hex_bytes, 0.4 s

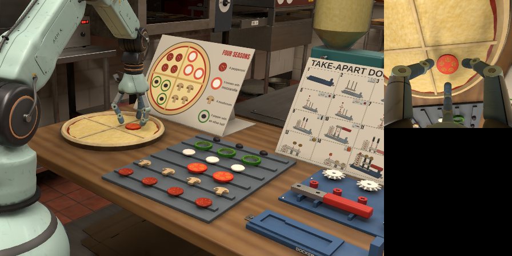R -169 453 1378, 0 100 1, 96 0 28, 63, tips 0 -39 147, 34 19 147, -34 19 147. Base. Camera 500, 1 33 94, 100 -3 0

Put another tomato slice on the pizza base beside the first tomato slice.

4599297657FC80D64B8AD800800800800800800800800800800800800
